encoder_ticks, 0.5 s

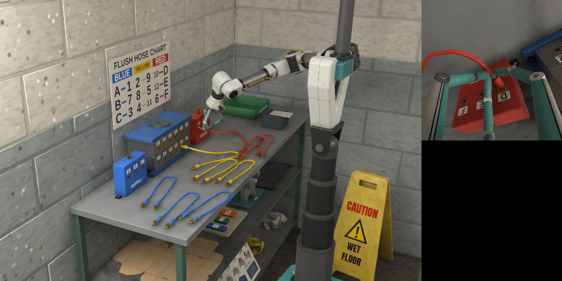R joints 72 38 -96 94 50 -70 31, 696 -196 90, 38 -10 -92, 76 60 25, 8, tips 0 -10 197, 13 2 199, -4 -7 194. Torso joints 499. Base. Camera -649 1847 1027, 50 -78 -38, -84 -54 1
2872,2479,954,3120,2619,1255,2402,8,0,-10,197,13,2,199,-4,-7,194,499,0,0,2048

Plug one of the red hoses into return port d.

2894,2511,953,3182,2629,1232,2406,28,0,-22,200,16,9,200,-16,10,200,499,0,0,2048
